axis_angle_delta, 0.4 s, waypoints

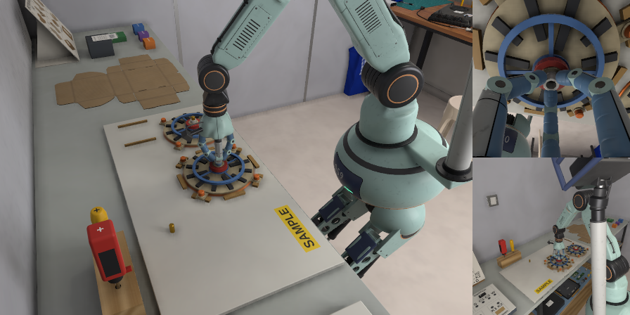R 418 -74 63, -1 -1 -100, -16 -99 1, 15, tips 0 -15 146, 13 8 146, -15 8 146. Base. Camera 623 717 678, -25 -76 -60, -95 31 0

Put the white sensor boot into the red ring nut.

position: 0.0 0.0 -0.5; gripper: 1.5; thumb: 0.0 -0.1 0.0; index: 0.1 0.1 0.0; middle: -0.1 0.1 0.0
base: 0.0 0.0 0.0
